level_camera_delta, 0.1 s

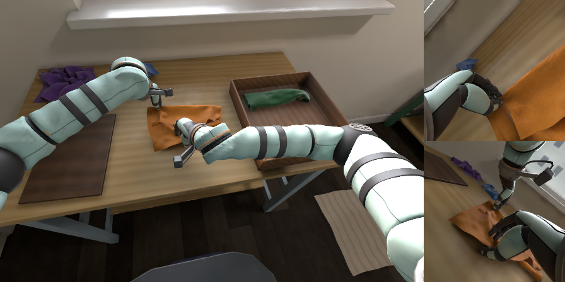R -70 472 312, -25 96 14, -40 -24 89, 25, tips 13 21 105, 18 58 105, 3 58 106. L -156 472 435, 9 99 -7, 14 -8 -99, 0, tips 13 -37 102, 18 -48 104, 4 -46 103. Base. Camera 491, 4 84 54, 100 -5 0

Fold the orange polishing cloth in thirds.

R500486499495500498500t500499500i500500500m500501500 L500500500t500495498i500505498m500500500 B500500500
